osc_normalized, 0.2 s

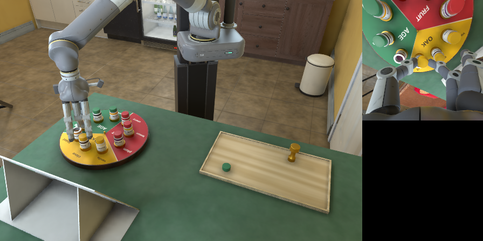R 433 -550 117, 4 0 -100, 100 3 4, 21, tips 0 -23 174, 30 99 175, 0 22 177, -30 100 175. Base. Camera 1351 -338 769, -78 14 -60, 18 98 -1

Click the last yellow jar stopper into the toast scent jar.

[-0.026, -0.142, -0.025, 0.000, 0.000, 0.000, 0.92, 0.000, 0.000, 0.000, 0.000, 0.000, 0.000, 0.000, 0.000, 0.000, 0.000, 0.000, 0.000, 0.000, 0.000, 0.000]
